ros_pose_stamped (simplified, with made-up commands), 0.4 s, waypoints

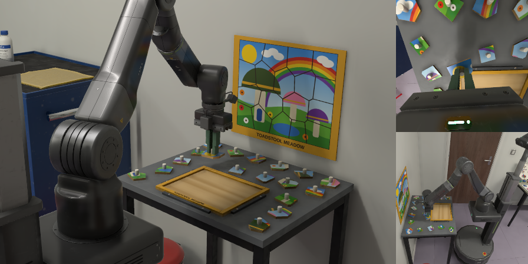R 605 108 863, 1 0 -100, 6 -100 0, 10. Base. Camera -597 -908 1454, 70 63 -32, 67 -74 1
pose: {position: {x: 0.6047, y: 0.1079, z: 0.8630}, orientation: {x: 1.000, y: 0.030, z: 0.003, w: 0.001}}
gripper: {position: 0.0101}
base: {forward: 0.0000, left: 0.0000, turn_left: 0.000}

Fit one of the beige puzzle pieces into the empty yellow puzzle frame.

pose: {position: {x: 0.5488, y: 0.0795, z: 0.8552}, orientation: {x: 0.990, y: -0.143, z: 0.000, w: 0.000}}
gripper: {position: 0.0000}
